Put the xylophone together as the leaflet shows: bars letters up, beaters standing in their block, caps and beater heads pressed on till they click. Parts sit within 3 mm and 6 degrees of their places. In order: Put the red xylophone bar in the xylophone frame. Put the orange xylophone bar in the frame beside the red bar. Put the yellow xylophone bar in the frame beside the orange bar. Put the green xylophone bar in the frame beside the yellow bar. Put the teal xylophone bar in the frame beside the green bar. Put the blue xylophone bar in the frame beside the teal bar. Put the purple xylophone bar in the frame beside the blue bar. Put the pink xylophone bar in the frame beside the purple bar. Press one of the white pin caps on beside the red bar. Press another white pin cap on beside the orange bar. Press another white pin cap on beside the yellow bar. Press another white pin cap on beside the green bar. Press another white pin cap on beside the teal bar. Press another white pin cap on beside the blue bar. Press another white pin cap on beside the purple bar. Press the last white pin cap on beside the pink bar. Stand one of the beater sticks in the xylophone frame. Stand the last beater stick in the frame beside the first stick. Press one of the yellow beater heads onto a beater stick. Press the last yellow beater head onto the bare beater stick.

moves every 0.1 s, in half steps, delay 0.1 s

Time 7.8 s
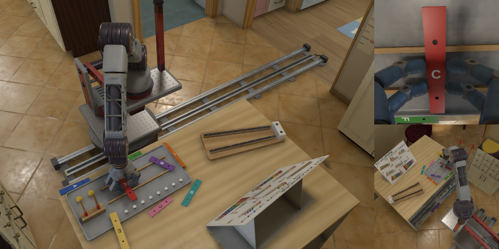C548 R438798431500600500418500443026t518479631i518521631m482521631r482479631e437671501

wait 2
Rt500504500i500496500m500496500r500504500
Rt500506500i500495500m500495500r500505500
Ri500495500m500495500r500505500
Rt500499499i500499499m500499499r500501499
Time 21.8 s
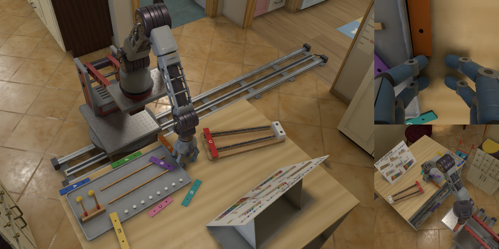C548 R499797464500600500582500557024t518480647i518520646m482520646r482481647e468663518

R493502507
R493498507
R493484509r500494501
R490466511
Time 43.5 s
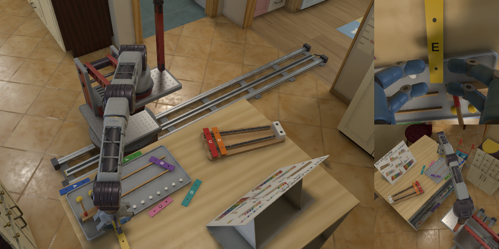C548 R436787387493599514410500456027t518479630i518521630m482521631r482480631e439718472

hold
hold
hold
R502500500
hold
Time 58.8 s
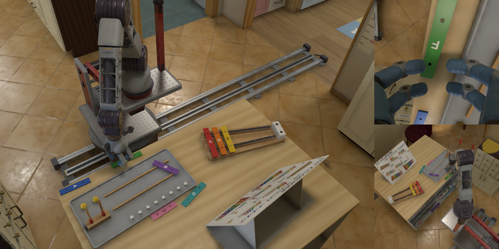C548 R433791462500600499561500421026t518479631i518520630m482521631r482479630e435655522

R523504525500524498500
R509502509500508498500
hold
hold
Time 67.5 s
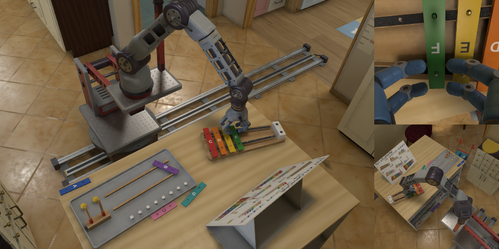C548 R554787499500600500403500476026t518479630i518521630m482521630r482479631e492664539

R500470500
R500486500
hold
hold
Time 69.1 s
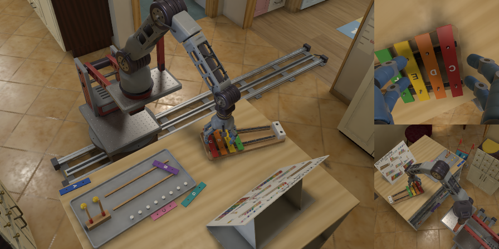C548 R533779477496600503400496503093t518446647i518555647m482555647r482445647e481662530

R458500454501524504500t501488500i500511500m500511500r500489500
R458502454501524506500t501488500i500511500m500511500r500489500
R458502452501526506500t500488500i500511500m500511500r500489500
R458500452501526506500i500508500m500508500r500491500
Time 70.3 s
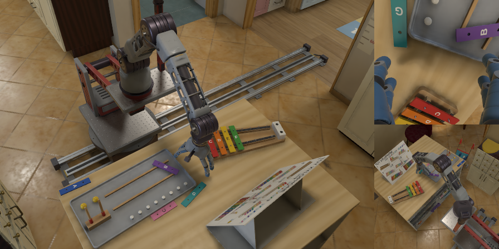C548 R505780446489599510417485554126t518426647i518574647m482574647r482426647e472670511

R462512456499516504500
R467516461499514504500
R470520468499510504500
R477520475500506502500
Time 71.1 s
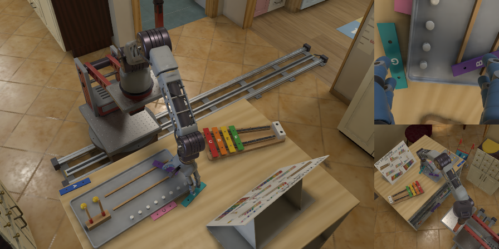C548 R495787435487598512424483563126t518426647i518574647m482574647r482426647e469677502

hold
hold
R500506500
R502514500
R502520500500502500500
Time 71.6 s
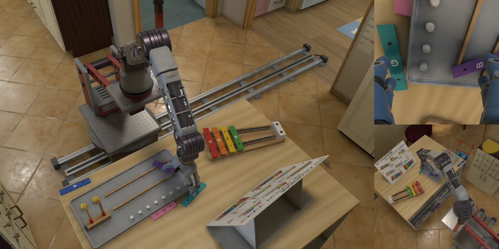C548 R495788435487598512424483563126t518426647i518574647m482574647r482426647e470678501

R500520500
R500520500
R500520500
R500518500
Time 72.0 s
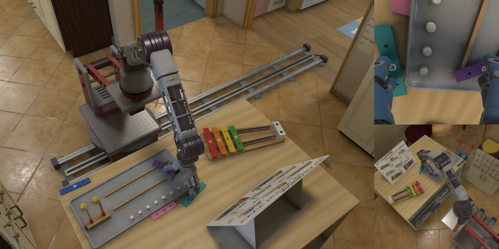C548 R495792435487598512425483564126t518426647i518574647m482574647r482426647e470680500

R500514498
hold
hold
R500506502t501501500
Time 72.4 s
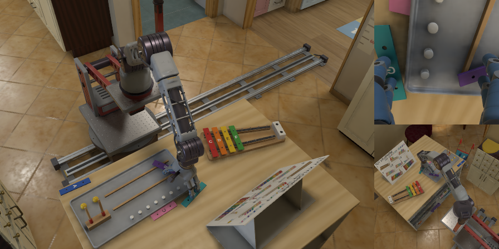C548 R495794434488599511425484564126t518425647i518574647m482574647r482426647e470680500

R500506502502500502500t501501499
hold
hold
R502504498
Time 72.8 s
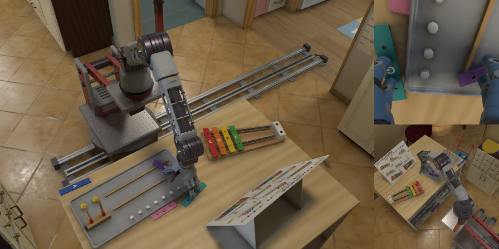C548 R495794435488599510425484564126t519426646i518574647m482574647r482426647e470680500

R507504495
R509506493t500500501
R509506491r500499500
R511504491
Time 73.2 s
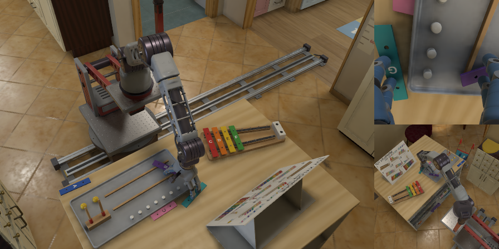C548 R496794433488599510425484564126t519426646i518574647m482574647r482426647e471681499

R511506491t499500500
R511504491
R513504492
R513504492t500498500
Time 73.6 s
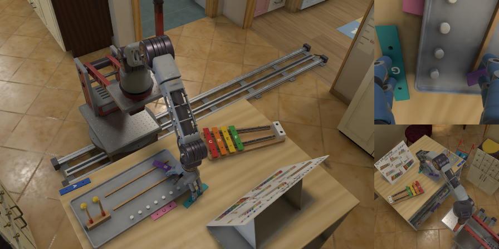C548 R498794431488599511425484564126t518427647i518574647m482574647r482426647e473683498

R511504491
R511504491
R511506493t500499499
R509506495
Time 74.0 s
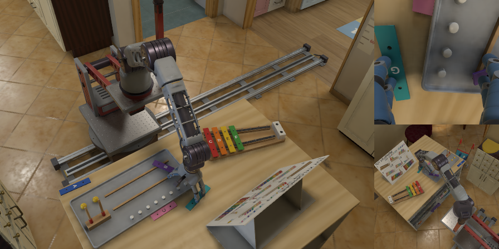C548 R501794429487599511425484564126t518426647i518574647m482574647r482426647e474685497

R509504493
R509504493
R509504495r500499499
hold
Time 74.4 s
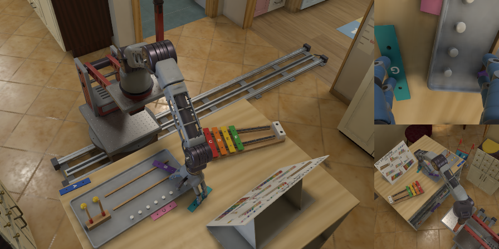C548 R502794428487599511425484564126t518426646i518574647m482574647r482426647e475687496

Rr500499499
R500498500
R500488500
R500476500
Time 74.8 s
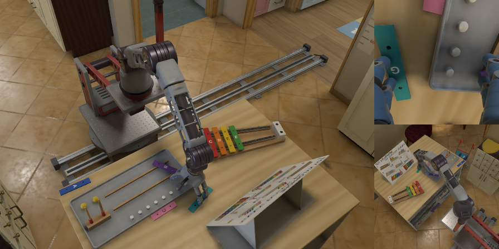C548 R503794428487599511425483564126t518425646i518574647m482574647r482426646e475687496

R500468502t500501500
R500478500r500500501
hold
R500500500
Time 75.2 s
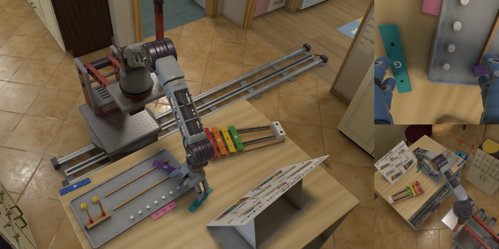C548 R503789428487598511425483564126t518426646i518574647m482574647r482425646e474685497

Rr500501500
Rt500502500i500498500m500498500r500503500
R502500498t500506500i500495500m500495500r500506500
R505498497t500509501i500492500m500492500r500508500
R507498495t500510500i500491499m500491499r500509499
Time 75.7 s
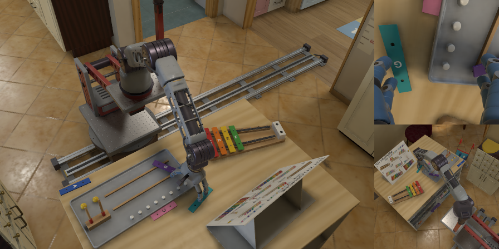C548 R503789428487598511425483564123t518431646i518570647m482570647r482431647e474686497

R507500493t500510500i500490500m500490500r500510500
R507502493i500490500m500490500r500510500
R509500495t500505500i500489500m500489500r500510500
R509500493t500505500i500489500m500489500r500511500
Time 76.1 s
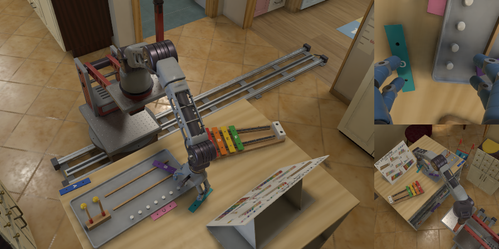C548 R505789426487598511425483564097t518443647i518555647m482555647r482445647e475687496

R509500493t500506500i500489500m500489500r500511500
R509500493t500507500i500489496m500489496r500511496
R509498491t500508500i500489491m500489491r500511491
R509500491498500498500t500508499i500489487m500489487r500511487
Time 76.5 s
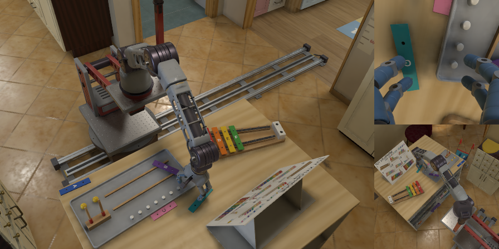C548 R507788424487598511425483564073t518451647i518540643m482540643r482460643e476689495

R511500491497500495500t500508495i500490488m500490488r500510488
R512500489495500493500t500508491i500491492m500490492r500510492
R512502489493500493500t500509489i500490497m500490497r500510497
R509500491493500493500t500509489i500491499m500494499r500506499
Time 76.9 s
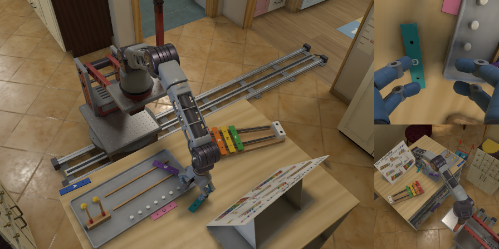C548 R509789422491599508424488564049t518463638i518528631m482527631r482473631e476689495

R511500491495500493500t500510493i500495500m500495500r500505500
R509502491495500493500t500508496i500496500m500496500r500504500
R509502491495500493500t500507499i500498500
R507500493495500493500t500505500
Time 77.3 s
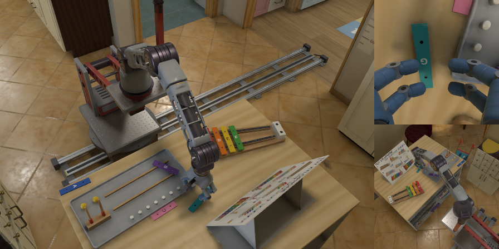C548 R512789420496600504424494565032t518474631i518522631m482522631r482478631e476688495

R507502493495500495500t500503500
R507502493497500495500t500504499i500496498m500496498r500504498
R509504493497500495500t500501500i500499500m500499500r500501500
R507504495t500501499i500498499m500498499r500502499
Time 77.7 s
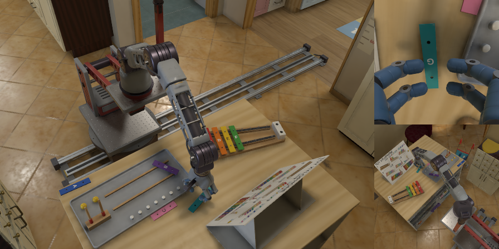C548 R513789419499600501424498565025t518478630i518519630m482520630r482480630e476688495

R507504495t500501500i500502501m500502501r500498501
R507504495
R505504497t500500501
R505506497
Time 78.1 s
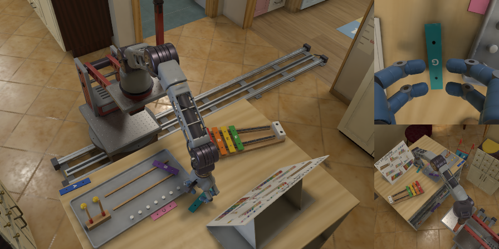C548 R515790418500600500424499565026t518479630i518521631m482521631r482479631e476689495

R505506497
R505506497
R503504496
R502502498
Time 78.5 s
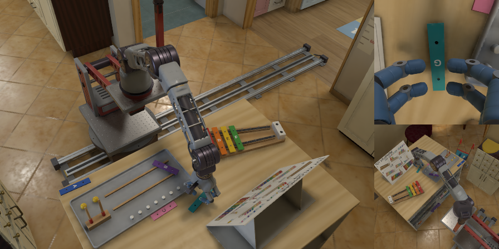C548 R515791417500600501424499565026t518479631i518521631m482521631r482479631e477691494

hold
hold
hold
R498510502
R496520501500498500500
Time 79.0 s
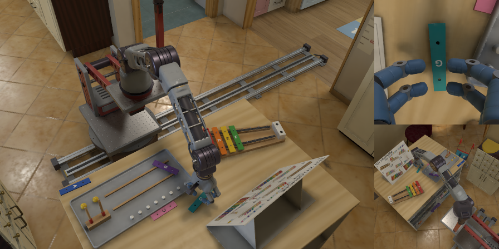C548 R516792417500600500424500565026t518479631i518521631m482521631r482479631e477691494

R496526501
R497526504498496500500
R497528504
R500526502500498500500
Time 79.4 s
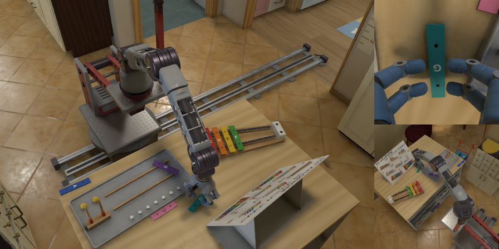C548 R515797418500600500422500563026t518479631i518521631m482521631r482479631e477692493

R500524500
R500518498
hold
R500502500
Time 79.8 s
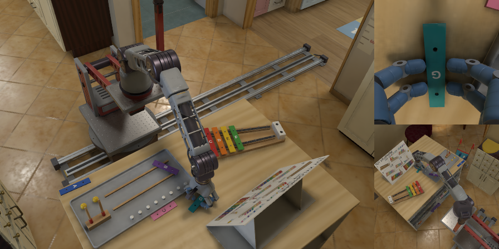C548 R515802418500600500422500563026t518479631i518521631m482521631r482479631e478694492

hold
hold
Rt500504500i500496500m500496500r500504500
Rt500506500i500495500m500495500r500505500
Ri500495500m500495500r500505500
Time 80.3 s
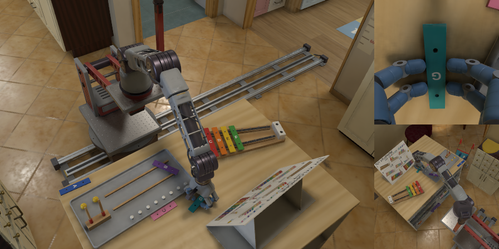C548 R515802418500600500422500563023t518481631i518519631m482519631r482480631e478694492

R500502500t500500499i500498499m500498499r500502499
Rt500502498i500494497m500494497r500505497
hold
Rt500503498m500495497
Ri500495498
R500502500
Rt500502499
R500494502
